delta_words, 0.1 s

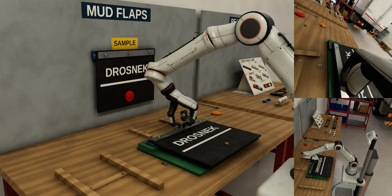R 162 413 1151, -1 100 2, 98 1 20, 0, tips 24 50 155, 26 78 157, 9 63 94, -14 59 85, -30 58 77. Base. Camera 460, 0 23 97, 100 -1 0

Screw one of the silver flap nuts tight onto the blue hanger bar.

R left 2 down 2 tipnear 1 cw 28t502508496i502491495m500500498r499501498l500500498 B500500500
